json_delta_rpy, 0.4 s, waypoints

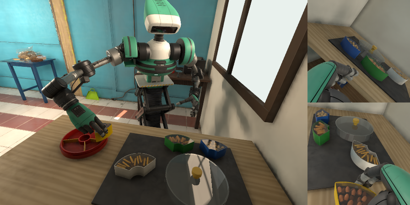R 540 -403 103, -21 33 -92, 86 51 -2, 54, tips 15 11 124, 24 80 125, 6 80 125, -10 42 56, -22 42 51. L 401 66 71, 26 -93 -26, -96 -26 -1, 96, tips 15 12 123, 21 -106 124, 4 -106 125, -13 -107 122, -28 -104 102. Base. Camera 1055 -333 467, -85 27 -44, 29 96 3

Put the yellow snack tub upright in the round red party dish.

{"right": {"position": {"x": -4.7, "y": -49.0, "z": -14.7}, "rotation": {"roll": -0.3, "pitch": 0.2, "yaw": -0.8}, "grip": 0.41, "thumb": {"thumb_x": 1.8, "thumb_y": 26.8, "thumb_z": -4.8}, "index": {"index_x": -1.3, "index_y": -14.6, "index_z": -2.0}, "middle": {"middle_x": -0.2, "middle_y": -13.6, "middle_z": -3.0}, "ring": {"ring_x": -0.5, "ring_y": -0.5, "ring_z": 0.6}, "little": {"little_x": 0.4, "little_y": 0.0, "little_z": -0.1}}, "left": {"position": {"x": 0.0, "y": -0.1, "z": -0.1}}, "base": {"forward": -0.1, "left": 0.1, "turn_left": 0.0}}
